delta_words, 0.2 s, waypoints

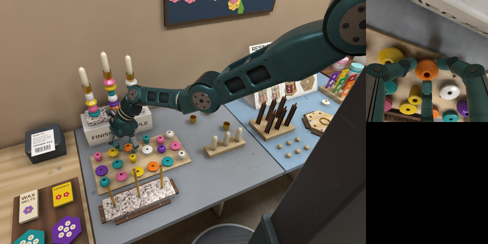R -194 699 607, 1 100 0, 96 -1 29, 38, tips 0 -28 152, 23 13 153, -24 14 153. Base. Camera 730, 2 68 73, 100 -3 0

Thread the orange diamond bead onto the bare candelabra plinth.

R close 17t500508497i489494495m511494495 B500500500
